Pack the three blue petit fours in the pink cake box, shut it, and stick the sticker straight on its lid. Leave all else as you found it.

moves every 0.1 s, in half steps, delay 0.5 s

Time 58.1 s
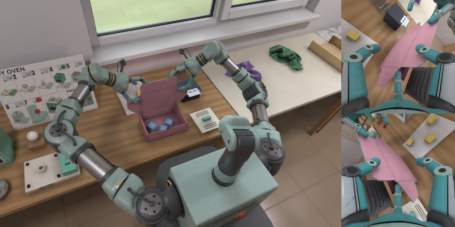C551 R519687453426562476542572555087t500448647i544526647m456526647e614681430 L478687437571562534568428489086t500551646i544474647m455474646e423659347

R498508476541468500500m503501500 L517510484531532528500
R497516480539470501500m504502500 L516518488529530526500m505498500
R497532486533478498500m505503500 L513532493522520524500m505497500
R499548494524490496500 L507548496513510521500m505497501
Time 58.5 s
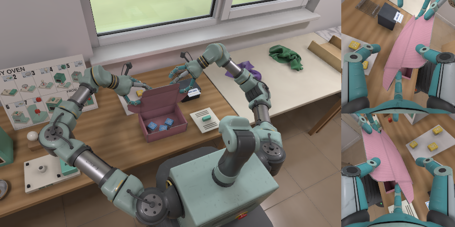C551 R520687447427564477528559575088t500449647i544526647m453525647e617681429 L481687432569564533572441464087t500551646i544474647m453475646e421657345

R499560504513504493500m504503500 L499562502506496515500m505497501
R499566513504512493500m503503500 L492568508498488511500m503497501
R499558515501516494500 L488560511495484505500m502498500
R499544513499514494500t500502500m501501500 L490546511494486501500t500498500
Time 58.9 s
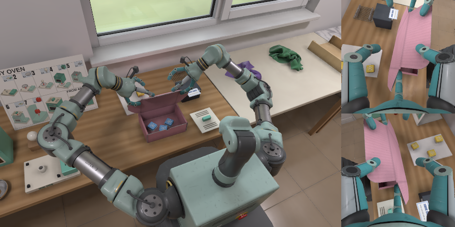C551 R520689444430569479514541590087t500448647i544526647m453524647e618680429 L484688430565568533572458444087t500552647i544474647m453476646e421657344

L496526507496490501500t500497499m500500499
R500506502498506499500m499500500 L498506500m499500499
R504480493496504499500m499499500 L502480491498496499500t500497500m498500500
R505456488493506497500t500502500 L503456487495494497500t500497500
